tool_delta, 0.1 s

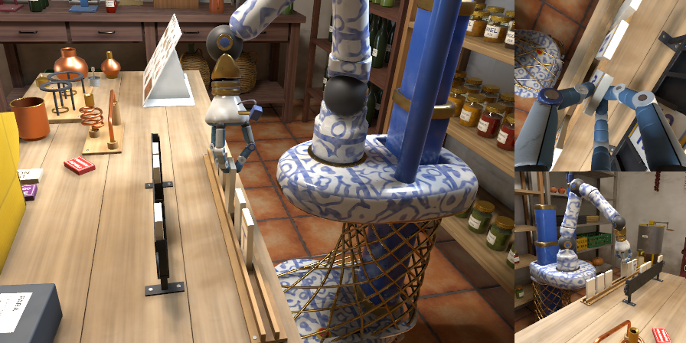R -41 434 802, 7 94 -32, -98 -1 -22, 8, tips 0 -16 146, 7 6 144, -7 6 144. Base. Camera 577, 2 48 88, 100 -5 0

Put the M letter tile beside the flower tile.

R520525467501500500492t500514493i493488494m507489494 B500500500
